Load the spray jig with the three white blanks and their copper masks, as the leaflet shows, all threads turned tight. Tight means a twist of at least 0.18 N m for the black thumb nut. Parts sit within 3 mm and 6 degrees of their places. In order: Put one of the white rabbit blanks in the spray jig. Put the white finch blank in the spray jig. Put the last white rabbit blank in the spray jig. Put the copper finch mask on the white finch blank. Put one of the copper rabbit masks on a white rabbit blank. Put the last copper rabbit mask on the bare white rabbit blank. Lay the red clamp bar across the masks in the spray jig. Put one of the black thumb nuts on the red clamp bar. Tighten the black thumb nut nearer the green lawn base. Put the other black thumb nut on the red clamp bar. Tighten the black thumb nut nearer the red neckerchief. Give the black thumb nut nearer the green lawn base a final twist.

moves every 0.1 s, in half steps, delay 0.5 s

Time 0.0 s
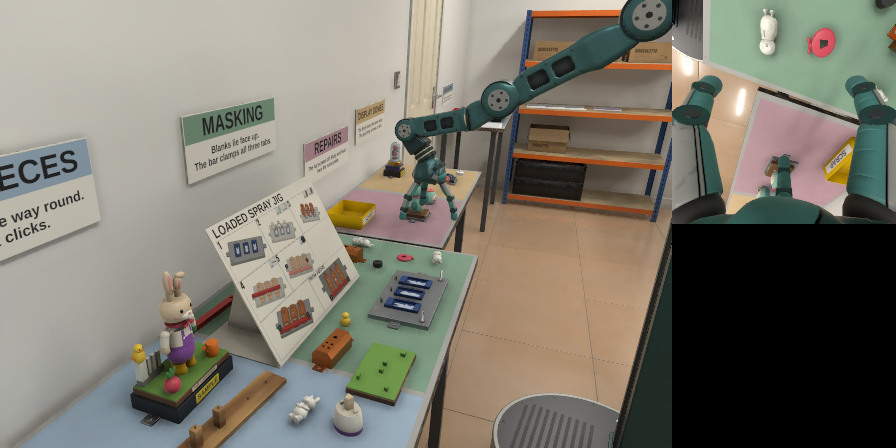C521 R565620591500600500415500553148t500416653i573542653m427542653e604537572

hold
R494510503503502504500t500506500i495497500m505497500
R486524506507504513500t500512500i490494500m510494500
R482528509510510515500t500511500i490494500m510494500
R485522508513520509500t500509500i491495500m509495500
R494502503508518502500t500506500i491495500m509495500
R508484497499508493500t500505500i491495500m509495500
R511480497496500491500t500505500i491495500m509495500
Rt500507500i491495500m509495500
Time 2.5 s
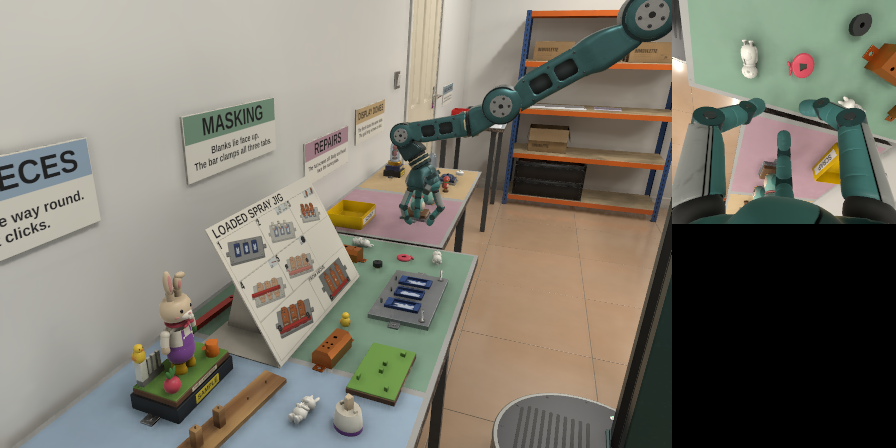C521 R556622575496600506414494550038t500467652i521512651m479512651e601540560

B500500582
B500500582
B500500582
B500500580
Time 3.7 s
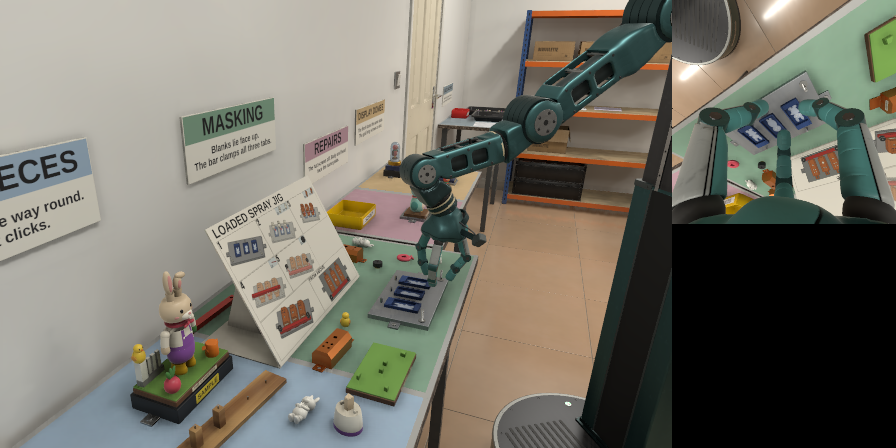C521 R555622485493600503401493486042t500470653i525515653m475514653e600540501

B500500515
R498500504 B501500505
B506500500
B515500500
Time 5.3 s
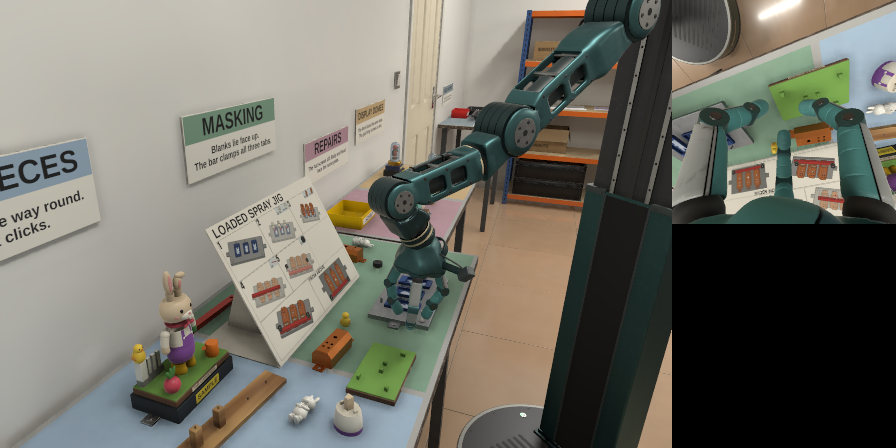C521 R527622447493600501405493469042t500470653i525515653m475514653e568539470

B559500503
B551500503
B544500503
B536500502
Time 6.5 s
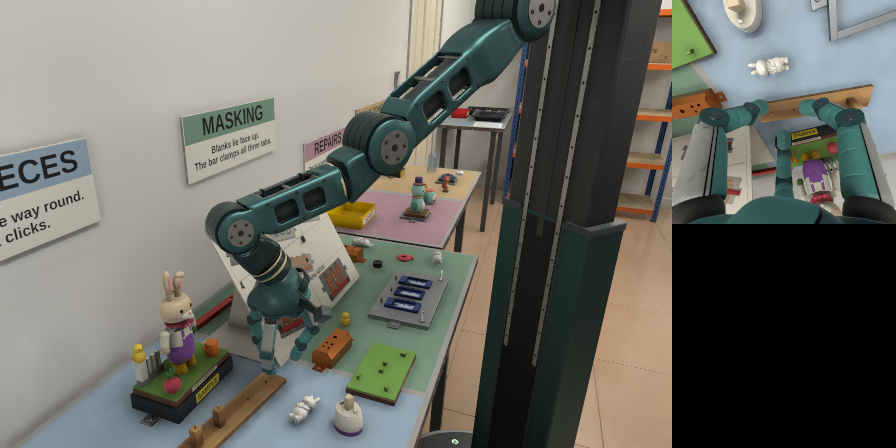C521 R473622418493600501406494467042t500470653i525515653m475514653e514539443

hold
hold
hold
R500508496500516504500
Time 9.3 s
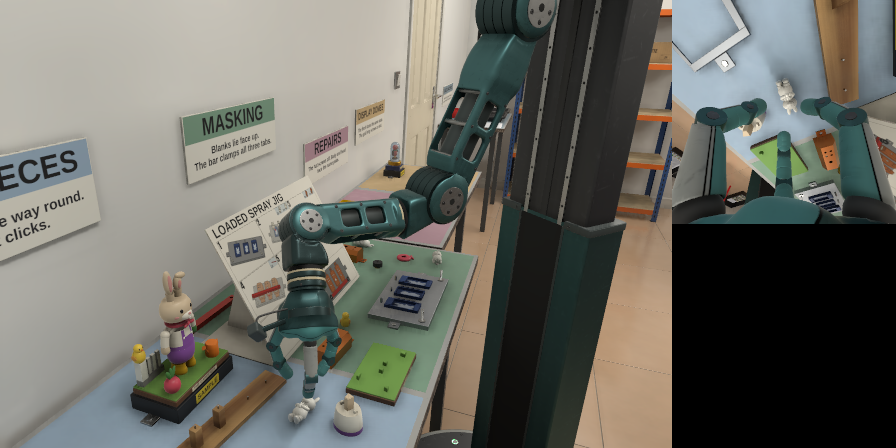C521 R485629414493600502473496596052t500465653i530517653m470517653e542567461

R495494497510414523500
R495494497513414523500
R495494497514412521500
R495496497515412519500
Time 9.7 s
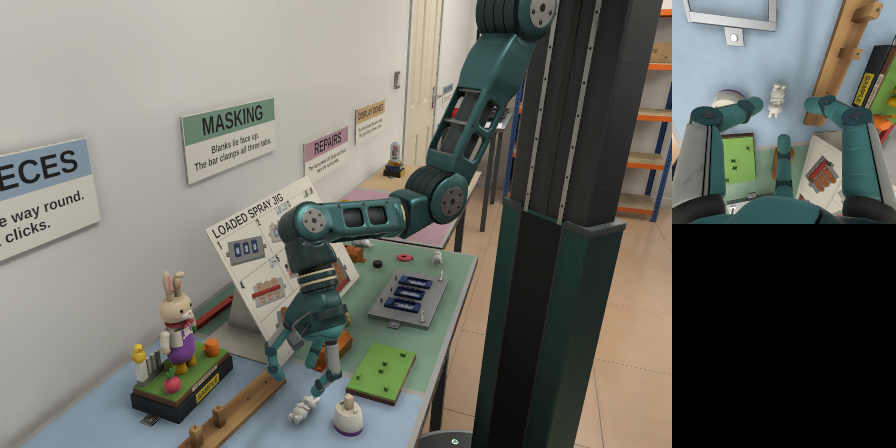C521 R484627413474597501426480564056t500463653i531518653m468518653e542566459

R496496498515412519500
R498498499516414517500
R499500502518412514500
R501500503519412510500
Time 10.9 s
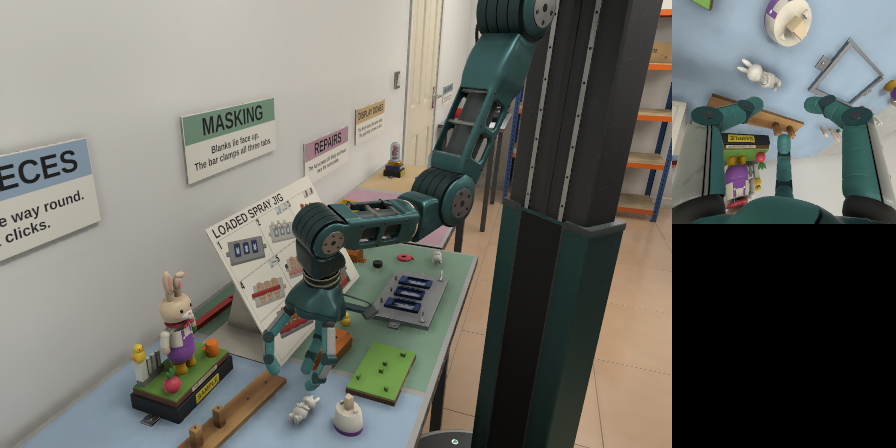C521 R483626413478593469480465408056t500463653i531518653m468518653e544566455

R506506505527422501500
R507506504523430499500
R505506503518446500500
R504504502512462502500
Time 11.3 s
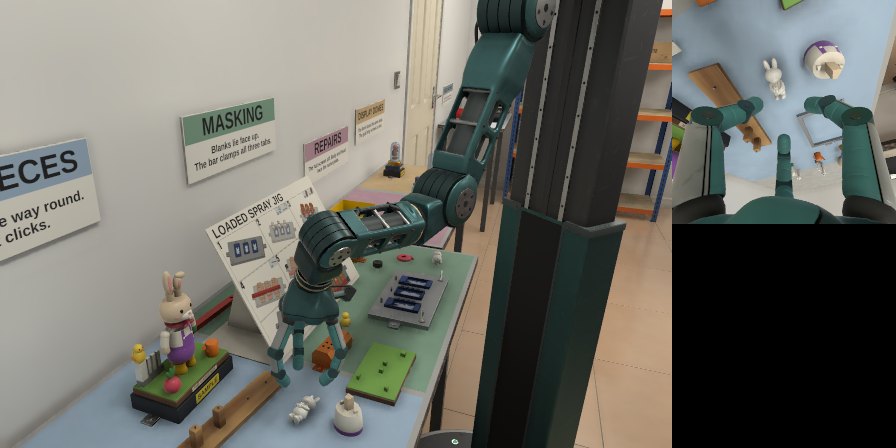C521 R485627414494598481541485410056t500463653i531518653m468518653e545565453

R502502501506480501500
hold
hold
R498520499t500504500i497498500m503498500
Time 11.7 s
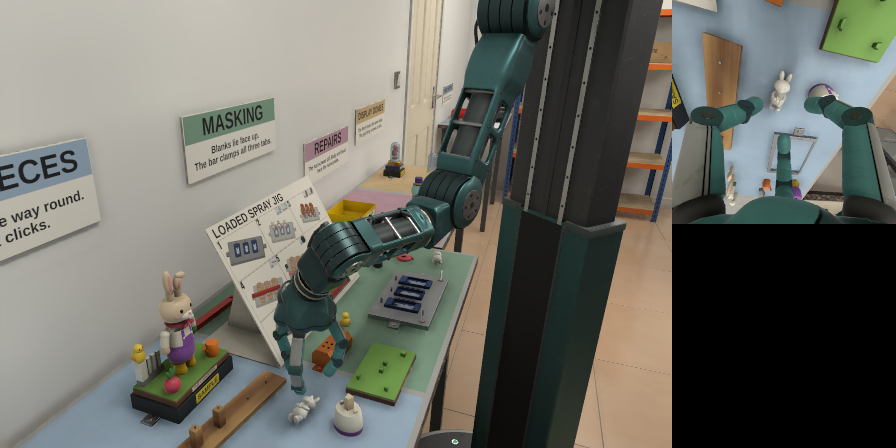C521 R486629416500600497580498440056t500463653i531518653m468518653e547566452

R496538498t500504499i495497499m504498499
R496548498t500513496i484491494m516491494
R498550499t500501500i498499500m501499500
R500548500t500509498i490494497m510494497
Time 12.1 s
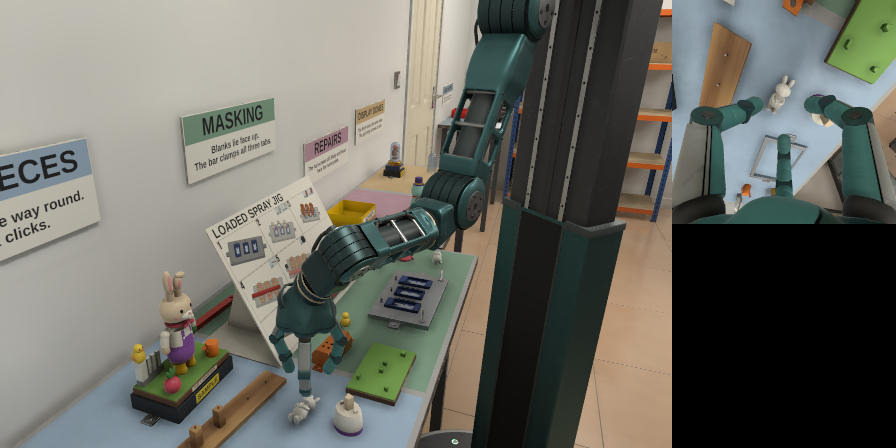C521 R486629416500600500585500447056t500463653i531518653m468518653e548567453

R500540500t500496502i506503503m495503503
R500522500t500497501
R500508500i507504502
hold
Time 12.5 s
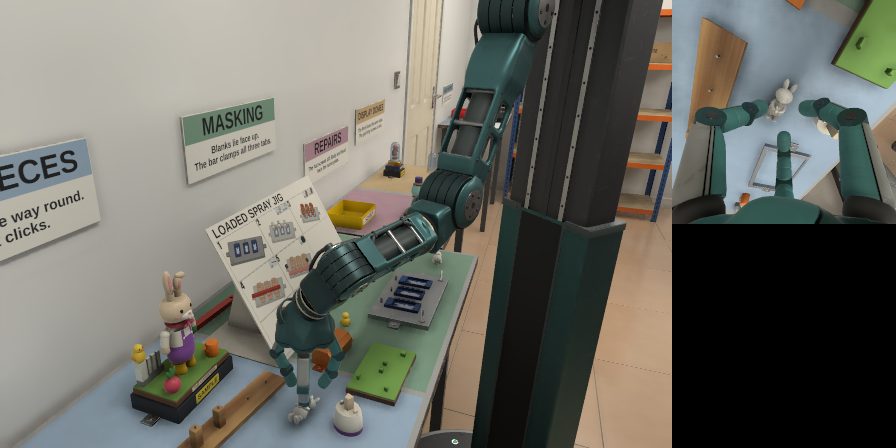C521 R486638416500600500585500447035t500472651i521512650m478513650e547565451

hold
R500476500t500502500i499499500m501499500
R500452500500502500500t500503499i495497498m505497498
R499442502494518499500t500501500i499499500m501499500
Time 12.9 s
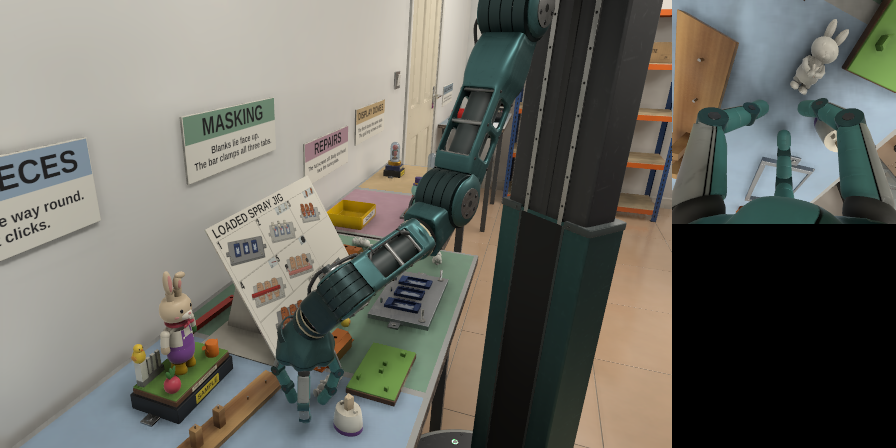C521 R486644416500600500585500447044t500469652i526515653m474515652e545565450

R500448504488540498500
R496464507483564498500
R495482506480582499500
R492492507477590501500
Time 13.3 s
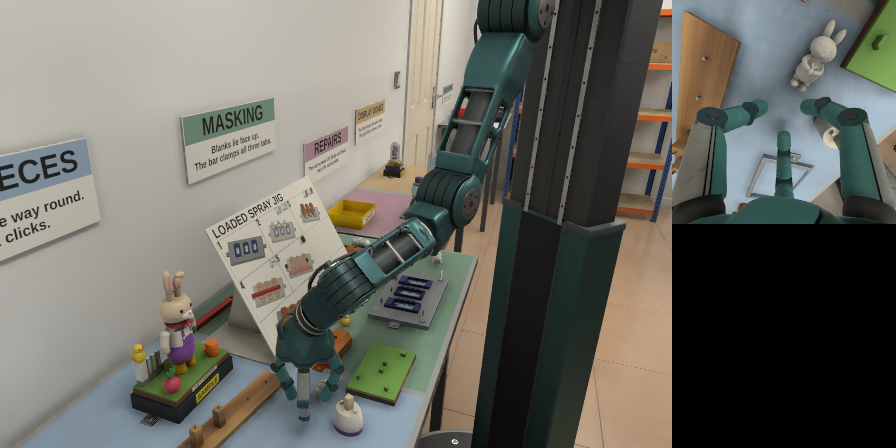C521 R485639416500600500585500447042t500471652i525515652m475515652e547565451

R495494506476590503500
R498496504476590503500
R500498500476590503500
R504500497476590503500
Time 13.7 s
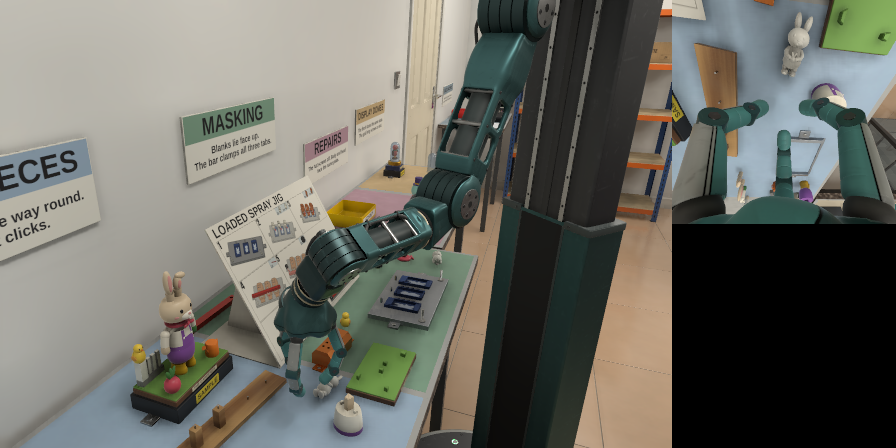C521 R485631416498599488555491417042t500470652i525515652m475514653e545565452

R505500496476590503500
R506502497478590500500
R507502499480592499500
R507498504484594496500
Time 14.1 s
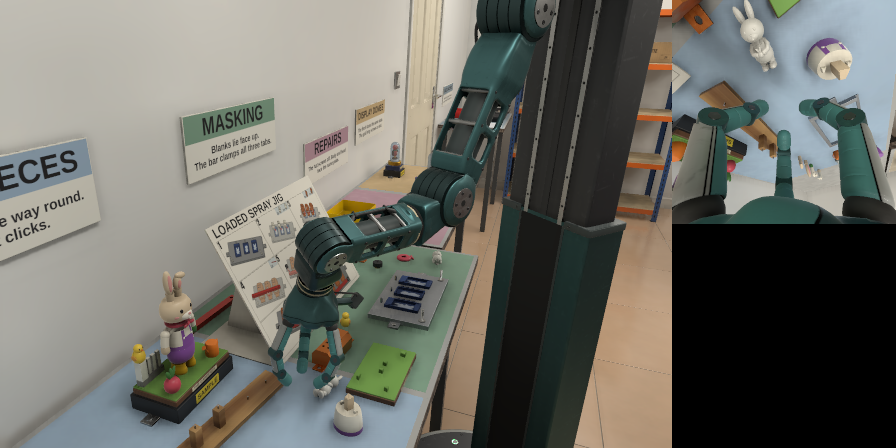C521 R484630417483596476493475404042t500470652i525515652m475514653e544566454

R505496507485592494500
R505494512486592493500
R505490516488592489500
R508486520490592485500
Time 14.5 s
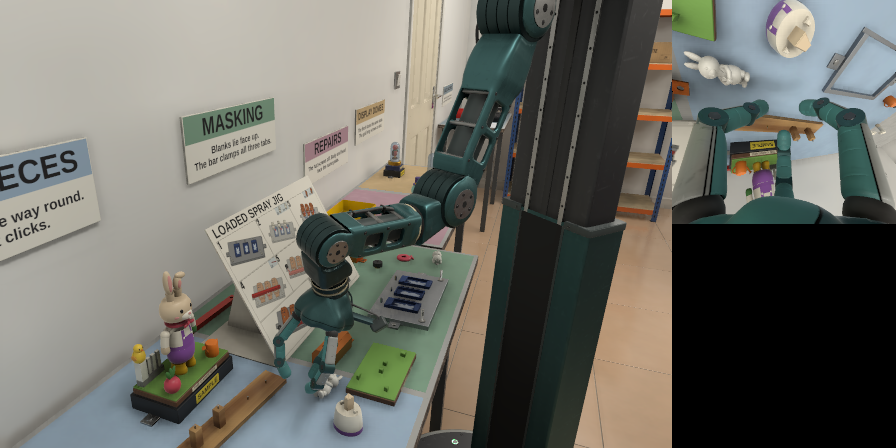C521 R485630416466592478436461434042t500470652i525515652m475514653e546567457

R510488523491590482500
R517494527498580474500
R522502532504566466500
R523508533511542465500
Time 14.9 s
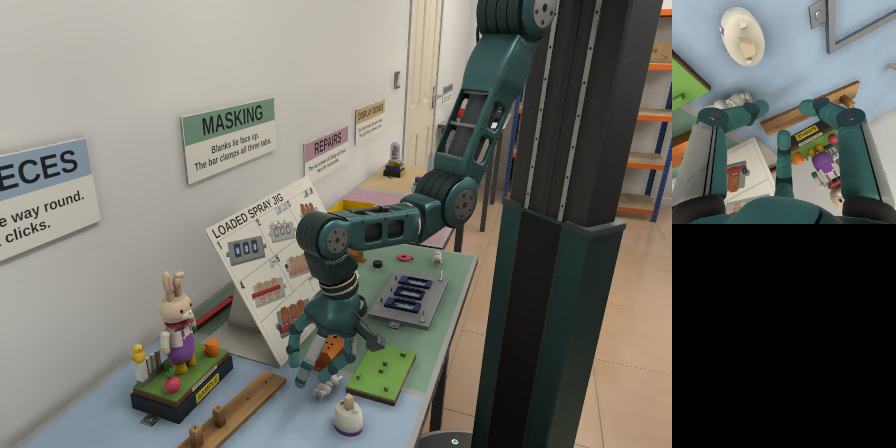C521 R486629419462592495408461493042t500470652i525515652m475514653e546568458

R519510528513520471500
R512506515509506482500
hold
R502500501
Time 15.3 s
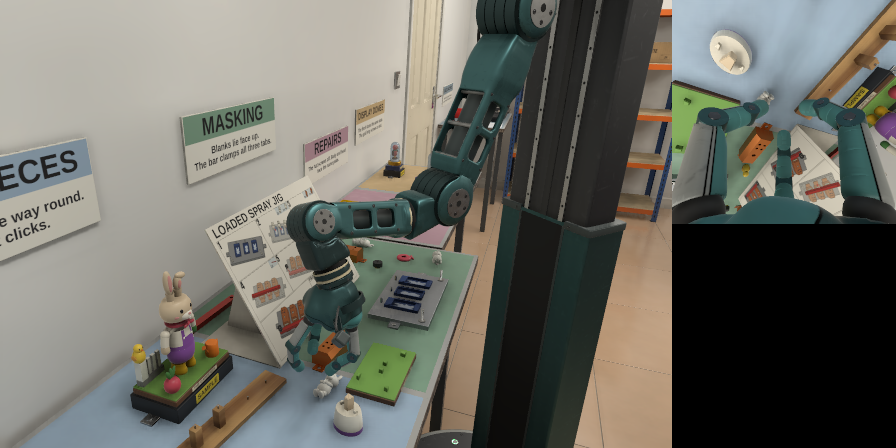C521 R490628425481598511415478548042t500470652i525515652m475514653e543567460

hold
R499502502
R499518506
R499536511
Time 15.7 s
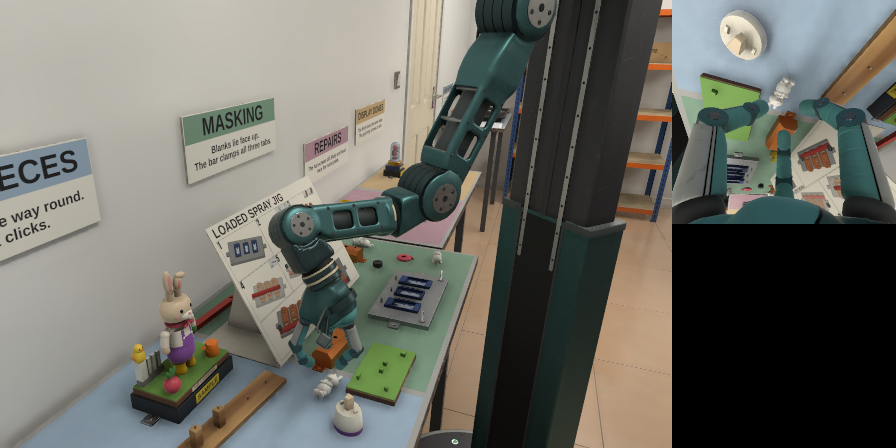C521 R493629429496598518417487554042t500470652i525515652m475514653e539565459

R499548511
R499550511
R497546510
R498540508
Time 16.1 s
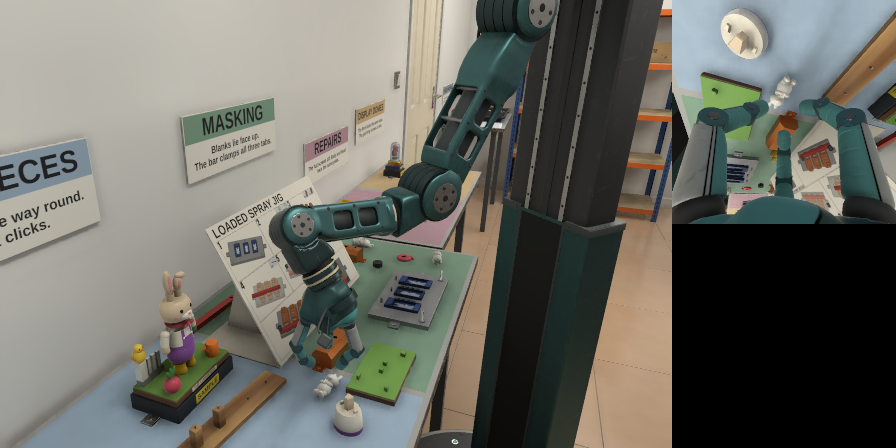C521 R493630429496598518417487554042t500470652i525515652m475514653e539565459

R498524504
hold
hold
hold
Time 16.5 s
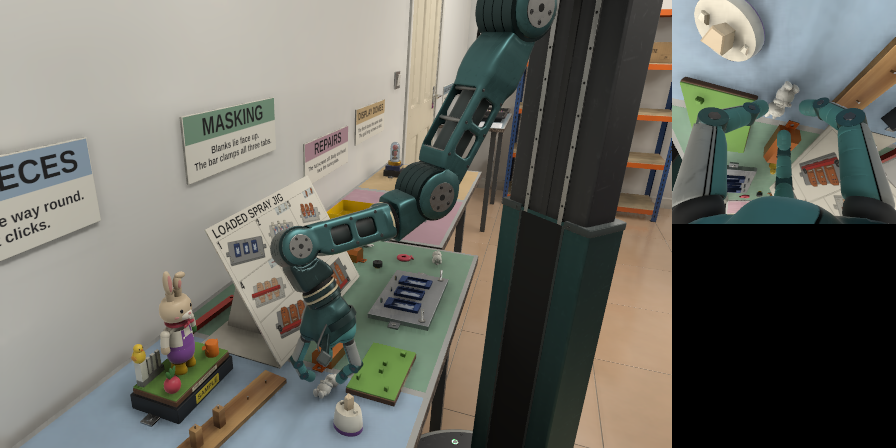C521 R493641432496598519417487554042t500470652i525515652m475514653e537564459

hold
R500504500
R500508500
R500508500
R500506500
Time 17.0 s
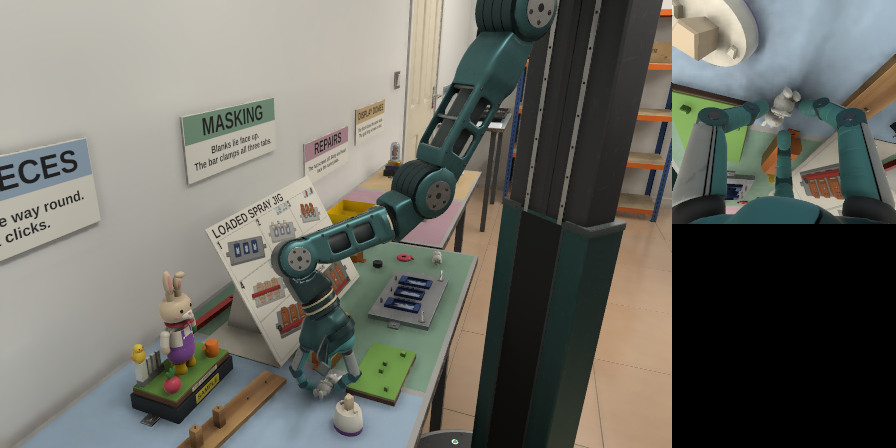C521 R493644432496598518417487554042t500470652i525515652m475514653e536563459

R500506500
R500506500
R500508500
R498510499
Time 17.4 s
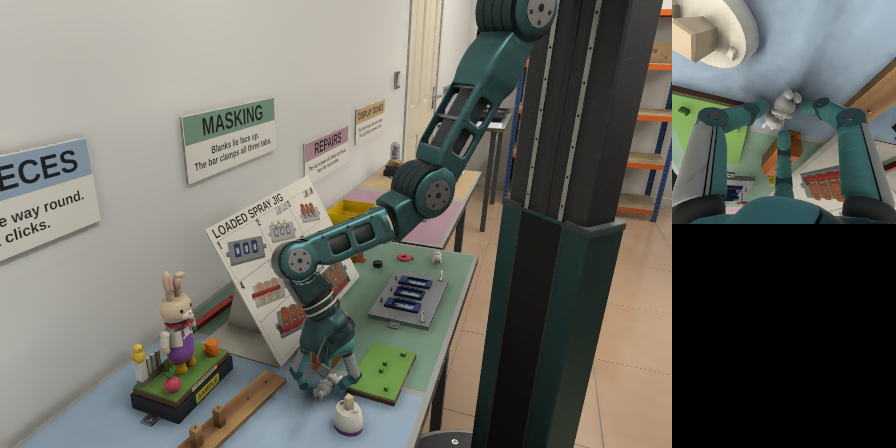C521 R493645432496598518417487554042t500470652i525515652m475514653e536563459

R498500499t500499501
hold
Rt500499501
hold
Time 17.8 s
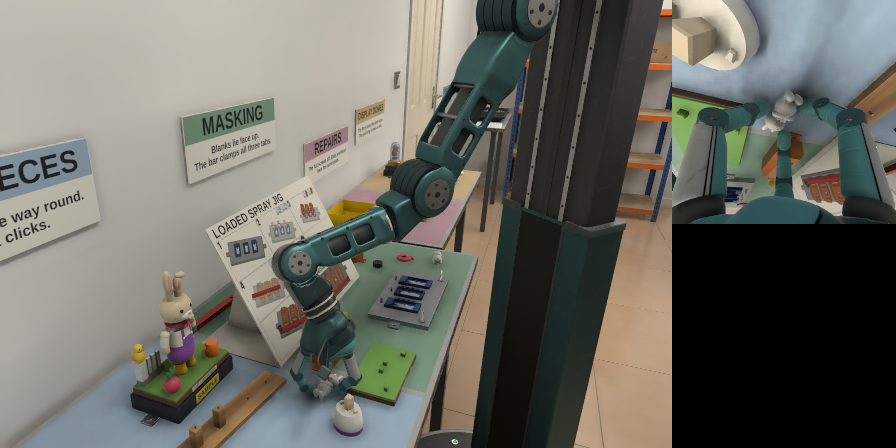C521 R493646432496598518417487554041t500471652i525515652m475514653e535563459

hold
hold
R499500502502500501500t500504500i496498500m504498500
R499498502t500505500m505497500
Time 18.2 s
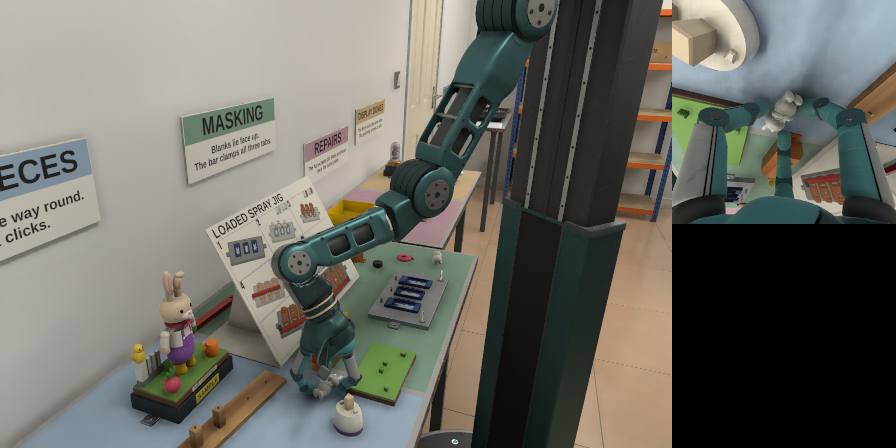C521 R493645432496598518417487554042t500471652i525515652m475514653e536563459

R499498502t500505500i496497500
Rt500505500i496497500m505497500
Rt500505500i496497500m505497500
Rt500503500i495497500m505497500
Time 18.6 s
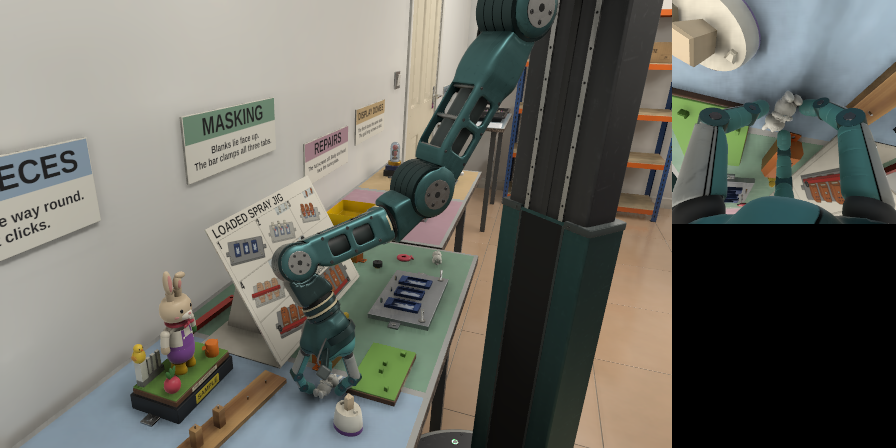C521 R493645432496598518417487554040t500472653i525514653m475514653e536563459

Rt500503499i496498498m504498498
Rt500506497i492496496m507496496
Rt500509496i489493494m511494494
Ri490494495
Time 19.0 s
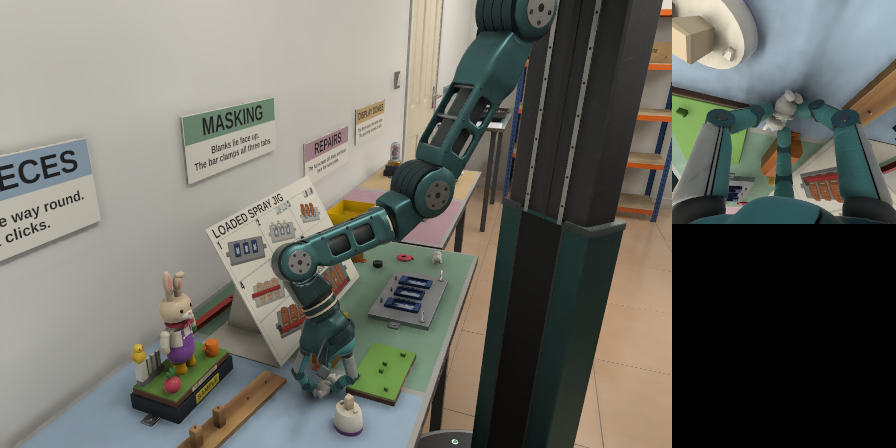C521 R493645432496598519417486554029t500477653i521512653m481511653e536563459

Rt500509496
Ri492495496
hold
hold
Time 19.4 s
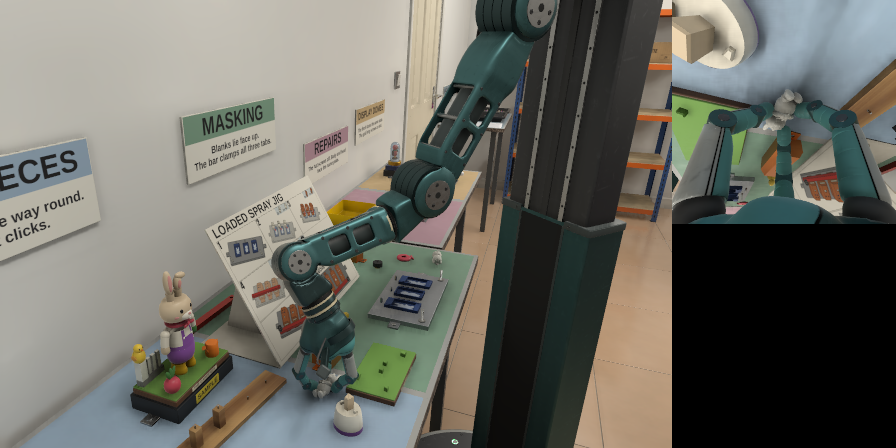C521 R493645432496598519417486554026t500478653i519511652m482510652e536563459

R500480496
R502456492
R503434486501500503500i494495497m508494496
R507428488500498509500i494495497m508494496
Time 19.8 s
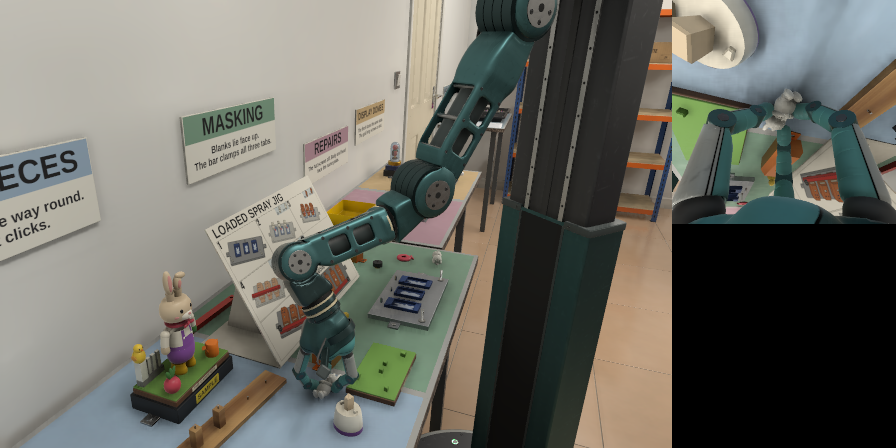C521 R493645432496598519417486554025t500478652i517510651m483510652e536563459

R508446502494494529500i494495497m508494495
R512474520488490548500i494495497m508493495
R520480547487474554500i494495497m507493496
R528472576494454551500i494495497m507493496
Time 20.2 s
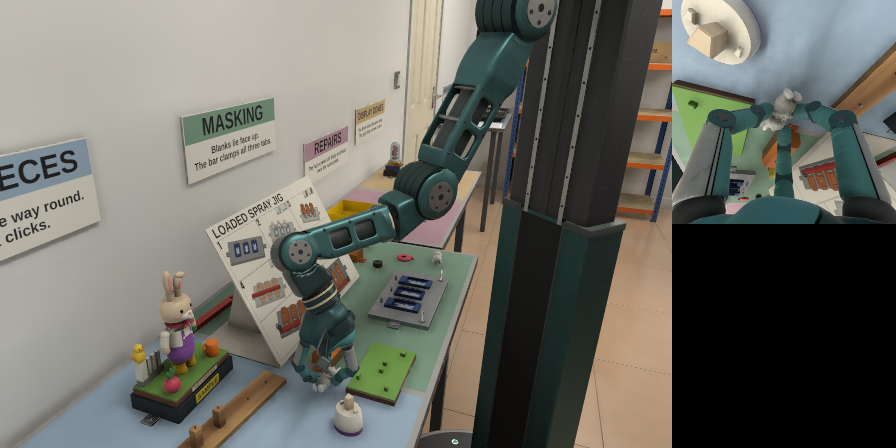C521 R493637430495598519417485554024t500478652i517510651m483510652e539565459

R535476593503442538500i495495497m507493496
R537490592512438520500i495494497m507493496
R538502588518438509500i495494497m507493496
R535506584520440506500i495494498m507493496
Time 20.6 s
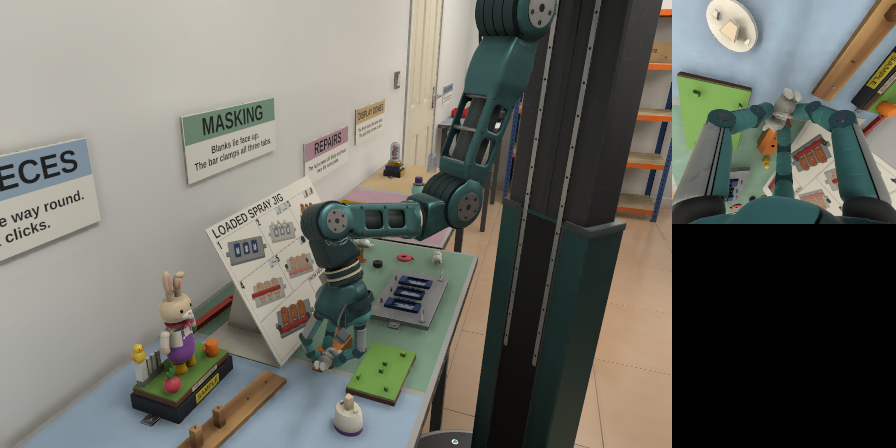C521 R495628434466593510419465547024t500478652i517510651m483510652e558573469

R533506583520442504500i495494498m506492496
R534504581520444504500t500510496i495494498m506492496
R531502579520444501500i495494497m506492496
R526500575522444496500i495494497m506492496
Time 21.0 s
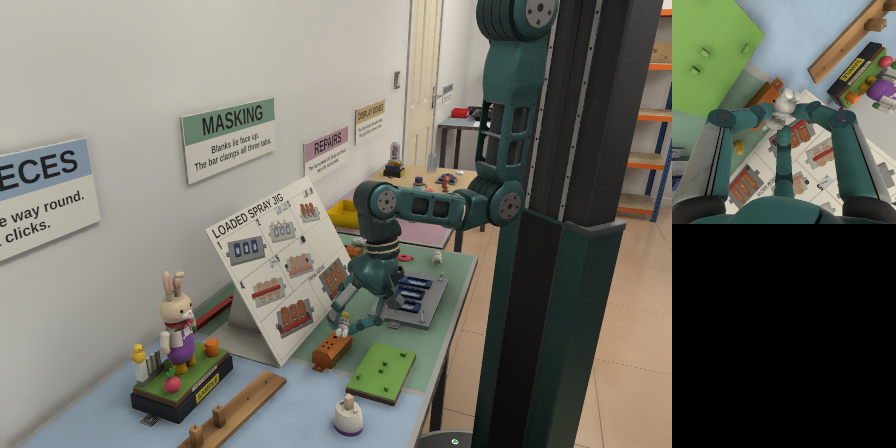C521 R502625453448585495415448507024t500478652i517510651m483510652e579575480

R518498573521446491500i495494497m506492496
R512498572519448485500i496494497m506492496
R514496573517448477500i496494497m506492496
R521496576517448468500i496494497m506492496
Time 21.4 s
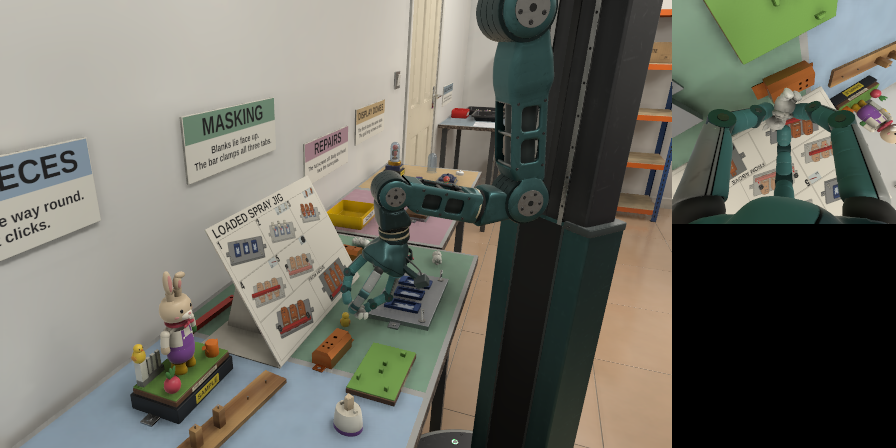C521 R510626470450585484422448465024t500478652i517510652m483510652e590573480

R544502571521452464500i496494498m506492497
R575512555530458464500i496494498m506492497
R587526537533468472500i496494498m506492497
R579536521532478483500i496494497m506491496
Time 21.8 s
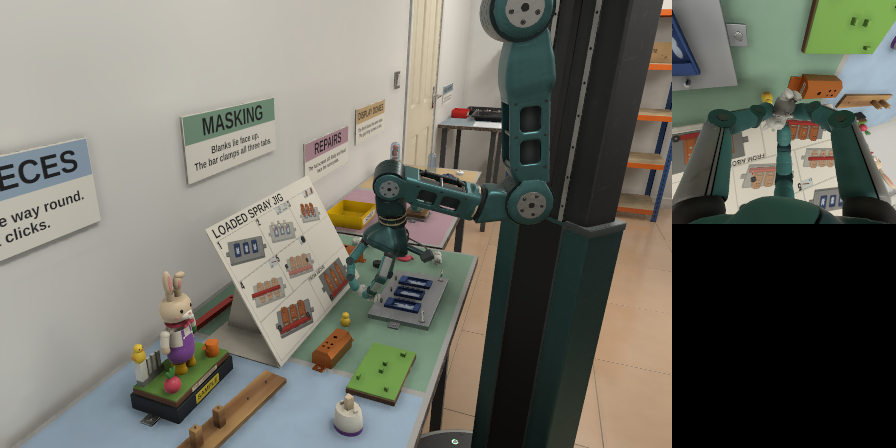C521 R514625485467592478439462431024t500478652i517510651m483510652e588574476

R553542510523488492500i496494498m506491496
R522542505511496497500i497494498m505491496
R504532502i497494498m505491496
R497516501t500511495i497494497m505491496
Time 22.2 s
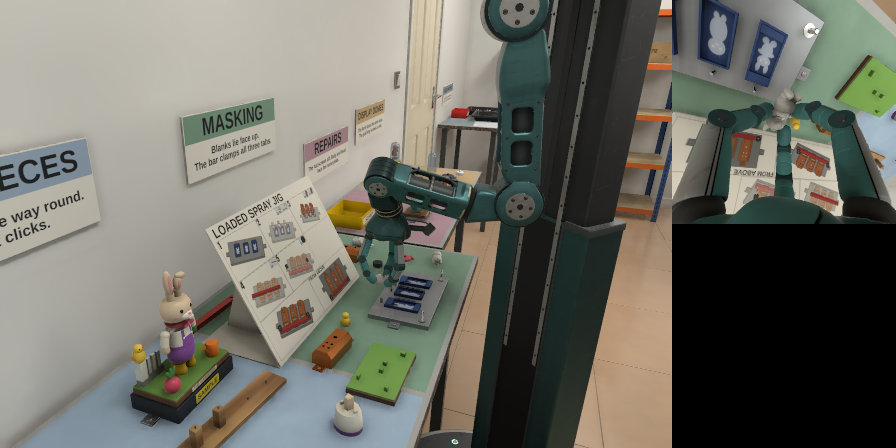C521 R529628497496599490458489410025t500478652i517510652m483510652e589573476

Ri497494497m505491496
Rt500510496i497494498m505491496
R501498498i497494498m505491496
Ri497493498m505491496
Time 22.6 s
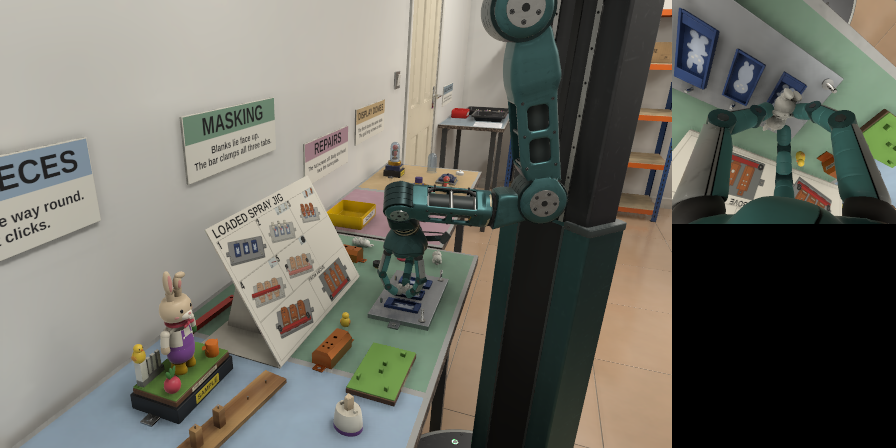C521 R536636499500600501462501407025t500478652i517510652m483510652e595572476

R498500499i497493498m505491496
R496506500500506500500i497493498m505491496
R496512498500510500500i497493498m505491496
R498518499500508500500i497493498m505491496
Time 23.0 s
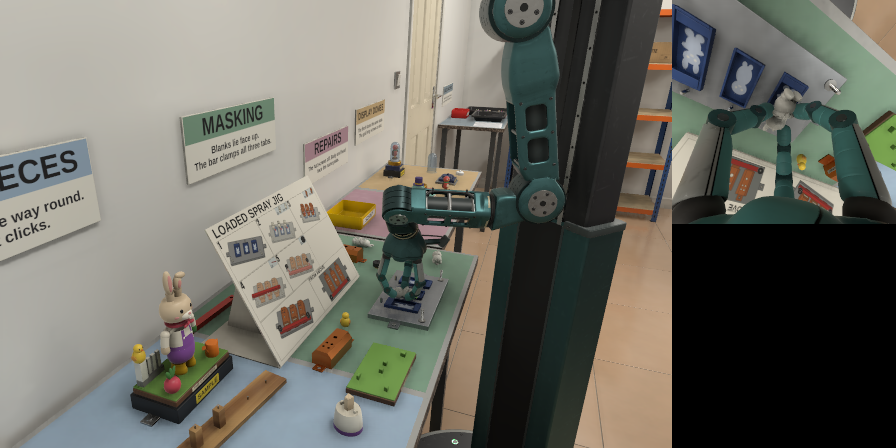C521 R536636499500600501462501407025t500478652i518510651m483510652e595572476

R500520500i497493498m505491496
R500518500i497493498m505491496
R500512500i497493498m505491497
Ri497493498m505491497
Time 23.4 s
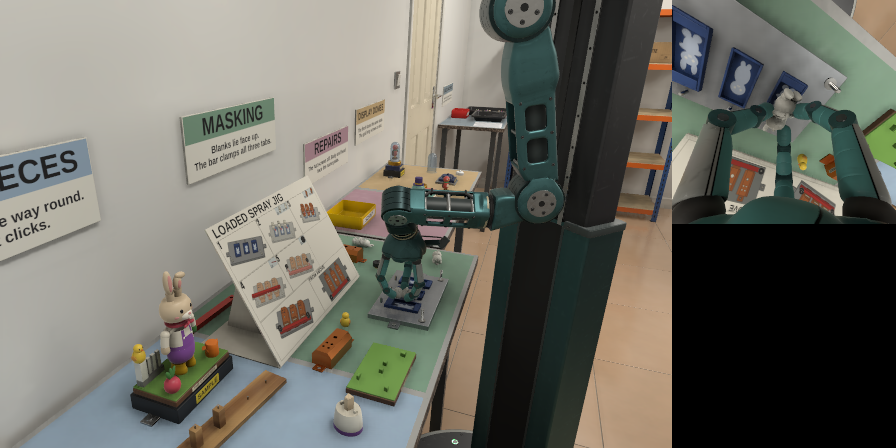C521 R536638499500600500459500409025t500478652i518510652m483510652e594572477

Ri497493498m505492497
Ri497493498m505492497
Ri497493498m505491497
Rt500507497i498495499m504494498
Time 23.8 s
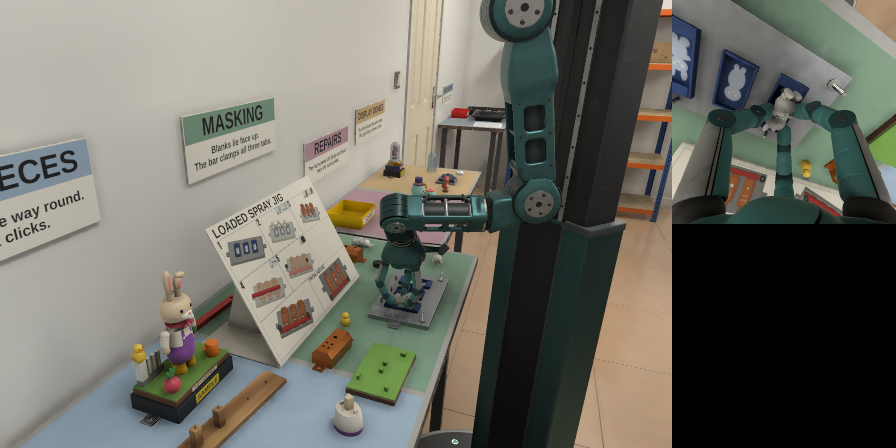C521 R536641499500600501458501409025t500478652i518510652m483510652e593573477

R500500500t500502499i499499499m501498499
Rt500499500i501500500m499500500
Rt500499500i501501500m499501500
R500500500t500499500i502501500m498501500
Rt500498500i503501500m498501500
Rt500494500i506503500m494504500
Rt500489500i510506500m489506500
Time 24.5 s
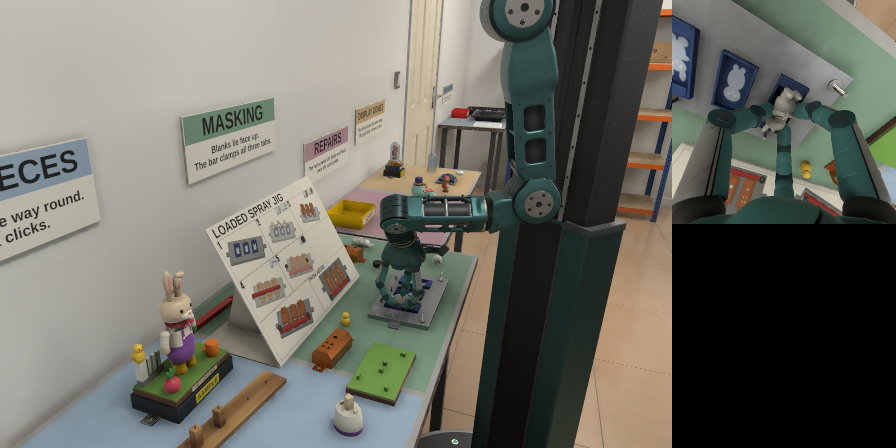C521 R536641499500600501458500409026t500477652i518510652m483510652e593573477

Ri510506501m489506501
Rt500494500
Ri504502500
hold
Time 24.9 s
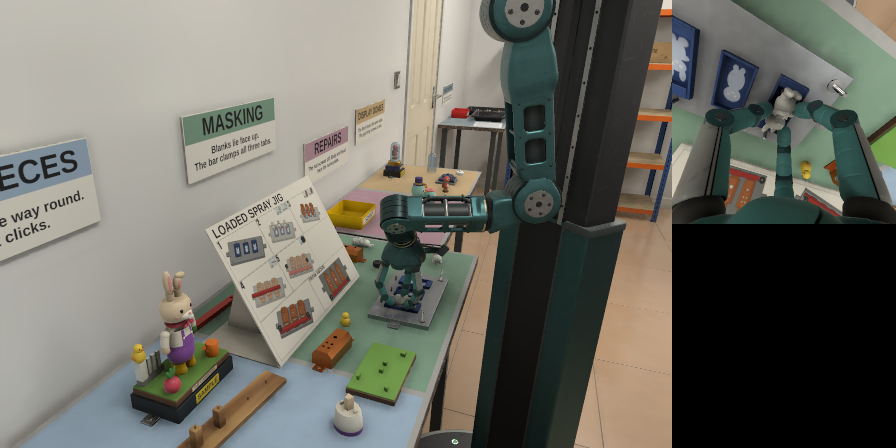C521 R536641499500600501458500409031t500474653i520512652m480511652e593573477

hold
hold
R500494500
R500474500
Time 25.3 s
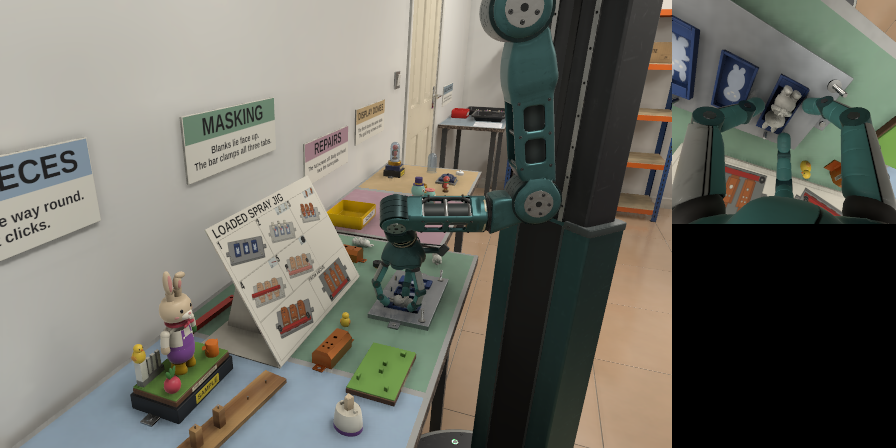C521 R536641498500600501458500409055t500464653i531518653m469518653e593573477

R501456503499506502500
R498448517498524508500
R497448537496546516500
R495462552495566522500
R498476560495580527500
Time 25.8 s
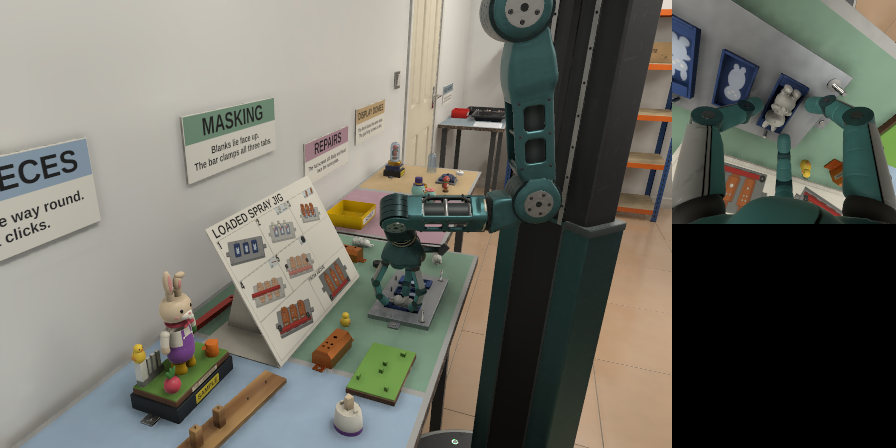C521 R535639498500600500458500409056t500464653i532518652m469518653e593573477

R504484561496584529500
R508486558499584531500
R509490548499584531500
R509492539499584531500
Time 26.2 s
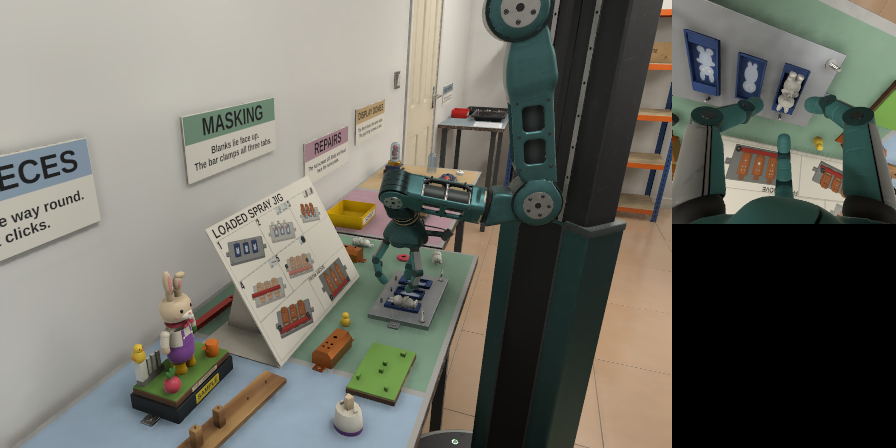C521 R535629505489599499432492427056t500464653i532518652m469518653e592573473

R510492532499584531500
R508494527498584530500
R506496523494586529500
R505498521493586526500
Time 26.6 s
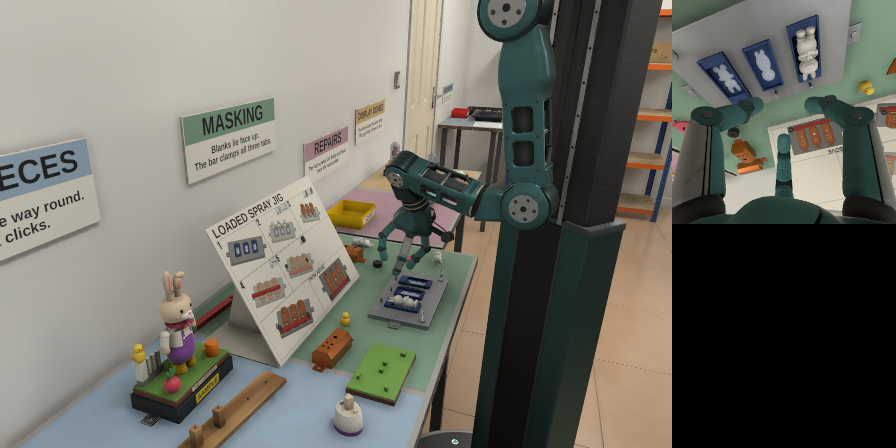C521 R535626518469594511406471479056t500464653i532518652m469518653e588573467

R505498521491586522500
R507500522487586520500
R507502526485588519500
R505502530483588516500
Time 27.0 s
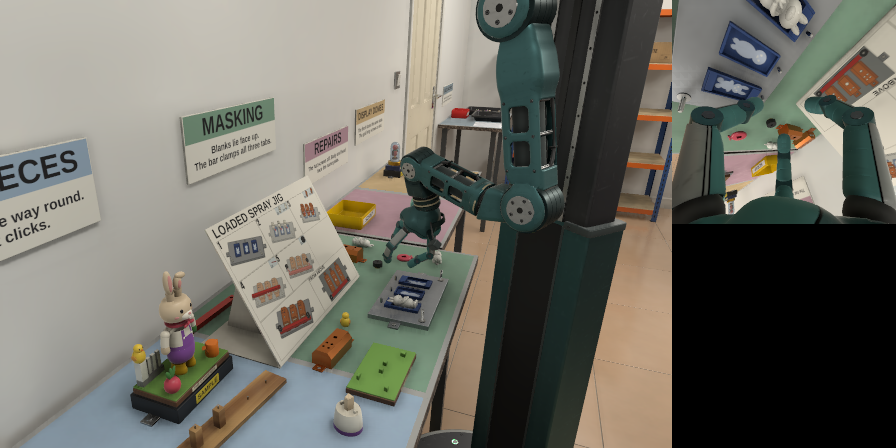C521 R537624524461587531421451537056t500464653i532518652m469518653e587572463

R503502533482588513500
R504502536480588512500
R505502539480588512500
R505500539480588512500
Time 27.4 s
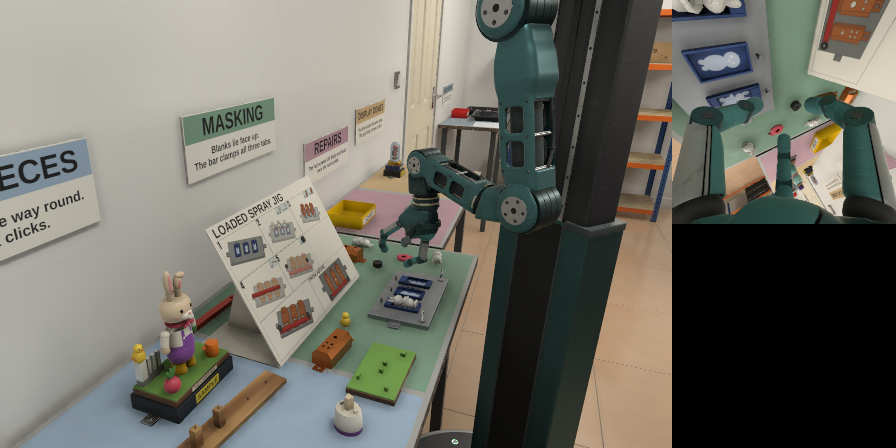C521 R538624529473585546467447579056t500464653i532518652m469518653e585573463

R504500536482588513500
R504500536484588514500
R502502535485588515500
R502504535487588516500
